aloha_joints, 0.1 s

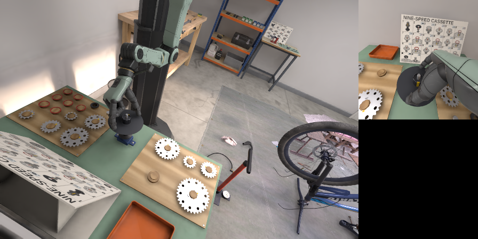R joints 53 -6 118 17 -69 20, 441 -313 134, 43 21 -88, 44 -90 0, 70, tips 20 -4 149, 19 117 150, 8 54 75, -14 51 68. Torso joints 754. Base. Camera 900 -448 637, -56 48 -68, 43 87 26
[0.932, -0.113, 2.063, 0.293, -1.207, 0.356, 0.61, 0.020, -0.004, 0.149, 0.019, 0.117, 0.150, 0.008, 0.054, 0.075, -0.014, 0.051, 0.068, 0.754, 0.000, 0.000, 0.000]

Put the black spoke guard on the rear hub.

[0.932, -0.116, 2.051, 0.294, -1.192, 0.352, 0.48, 0.019, 0.006, 0.150, 0.019, 0.106, 0.151, 0.008, 0.054, 0.075, -0.014, 0.050, 0.068, 0.755, 0.000, 0.000, 0.000]
